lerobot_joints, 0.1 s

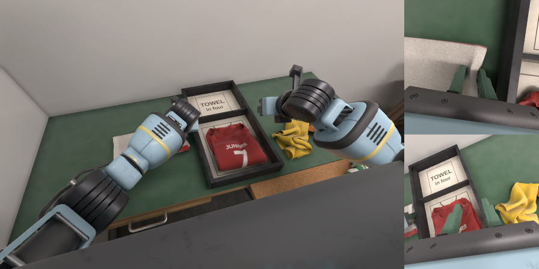R joints 37 51 -24 127 28 -87 51, 491 -335 979, 65 -11 -75, -18 -98 -1, 40. L joints 68 -14 -59 44 15 -75 46, 596 -52 818, 42 8 -91, -8 -99 -13, 26. Torso joints 483. Base. Head -15 52. Camera 130 -19 1398, 59 -16 -79, -26 -97 0
{"right_j1.pos": 37.1, "right_j2.pos": 51.0, "right_j3.pos": -23.8, "right_j4.pos": 126.8, "right_j5.pos": 27.8, "right_j6.pos": -87.1, "right_j7.pos": 50.7, "right_grip.pos": 37, "left_j1.pos": 68.4, "left_j2.pos": -13.8, "left_j3.pos": -58.5, "left_j4.pos": 44.4, "left_j5.pos": 14.8, "left_j6.pos": -75.3, "left_j7.pos": 45.9, "left_grip.pos": 23, "t1.pos": 482.5, "forward.pos": 0.0, "left.pos": 0.0, "turn_left.pos": 0.0, "pan.pos": -15.0, "tilt.pos": 52.1}

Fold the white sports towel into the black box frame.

{"right_j1.pos": 37.2, "right_j2.pos": 51.0, "right_j3.pos": -23.8, "right_j4.pos": 126.7, "right_j5.pos": 27.8, "right_j6.pos": -87.1, "right_j7.pos": 50.7, "right_grip.pos": 37, "left_j1.pos": 68.5, "left_j2.pos": -13.9, "left_j3.pos": -58.4, "left_j4.pos": 43.5, "left_j5.pos": 15.1, "left_j6.pos": -75.0, "left_j7.pos": 45.4, "left_grip.pos": 18, "t1.pos": 482.2, "forward.pos": 0.0, "left.pos": 0.0, "turn_left.pos": 0.0, "pan.pos": -15.1, "tilt.pos": 52.1}
